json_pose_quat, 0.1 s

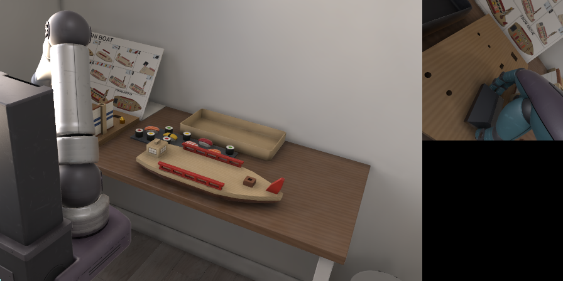R 442 371 42, 2 -16 -99, 99 14 0, 67, tips 15 5 125, 24 87 126, 6 88 125, -10 40 63, -21 39 57. Base. Camera -534 -589 721, 81 37 -46, 46 -88 10
{"arm": {"position": [0.442, 0.371, 0.042], "rotation": [0.058, 0.655, 0.752, -0.053], "gripper": 0.067, "thumb": [0.015, 0.005, 0.125], "index": [0.024, 0.087, 0.126], "middle": [0.006, 0.088, 0.125], "ring": [-0.010, 0.040, 0.063], "little": [-0.021, 0.039, 0.057]}, "base": [0.000, 0.000, 0.000]}

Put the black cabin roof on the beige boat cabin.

{"arm": {"position": [0.442, 0.371, 0.088], "gripper": 0.052, "thumb": [0.016, 0.022, 0.124], "index": [0.023, 0.078, 0.125], "middle": [0.006, 0.078, 0.124], "ring": [-0.010, 0.040, 0.060], "little": [-0.020, 0.039, 0.054]}}
